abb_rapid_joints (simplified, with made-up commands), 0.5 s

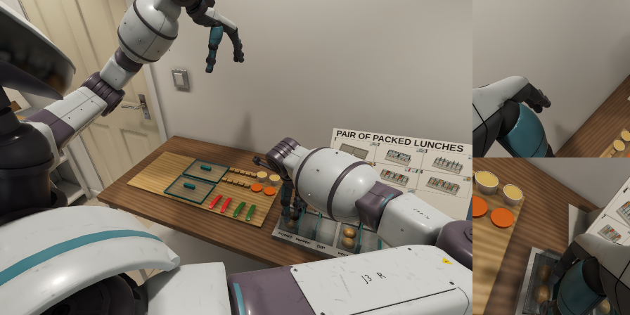R joints 100 39 -94 111 58 -86 76, 639 -96 60, -32 -12 -94, 95 -9 -31, 18, tips 21 31 153, 23 85 155, 9 55 84. L joints 101 44 -42 106 62 -108 43, 720 240 488, 0 0 -100, -100 0 0, 119, tips 22 14 152, 30 -130 154, 6 -130 154. Torso joints 500. Base. Camera 88 -388 716, 59 57 -57, 66 -75 -6
T_ROB_R: MoveAbsJ [99.6,39.2,-94.4,111.1,57.9,-86.2,76.4], v10, fine, tool0;
T_ROB_R: g_MoveTo 18.0;
T_ROB_R: Set_thumb [21.0,31.3,153.2];
T_ROB_R: Set_index [22.7,84.9,155.1];
T_ROB_R: Set_middle [8.9,54.5,84.1];
T_ROB_L: MoveAbsJ [101.1,44.5,-42.4,105.7,61.8,-107.8,43.2], v10, fine, tool0;
T_ROB_L: g_MoveTo 119.0;
T_ROB_L: Set_thumb [21.5,13.6,151.9];
T_ROB_L: Set_index [29.9,-129.6,153.6];
T_ROB_L: Set_middle [5.8,-130.1,154.5];
Set_torso [499.6];
Set_base [0.0,0.0,0.0];

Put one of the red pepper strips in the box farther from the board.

T_ROB_R: MoveAbsJ [102.1,39.6,-93.9,112.1,60.5,-87.5,76.3], v60, fine, tool0;
T_ROB_R: g_MoveTo 18.7;
T_ROB_R: Set_thumb [21.1,30.9,153.3];
T_ROB_R: Set_index [22.7,84.7,155.2];
T_ROB_R: Set_middle [8.9,54.6,87.7];
Set_base [-0.1,-0.2,0.0];
